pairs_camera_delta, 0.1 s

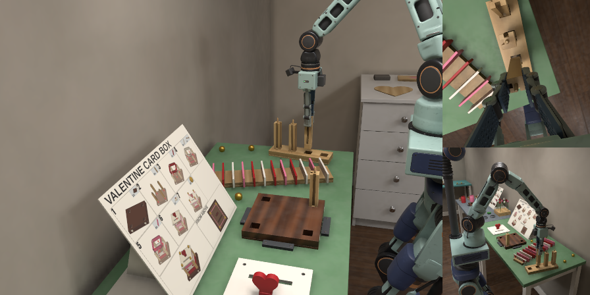R 317 -101 1409, 6 91 40, 45 -38 80, 23. Base. Camera 1464, -6 -91 -40

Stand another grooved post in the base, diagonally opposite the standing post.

position x=-9 y=-43 z=-31 rotation rx=-0.3 ry=-4.6 rz=-2.0 grip=-23 | base forward=+0 left=+0 turn_left=+0.0
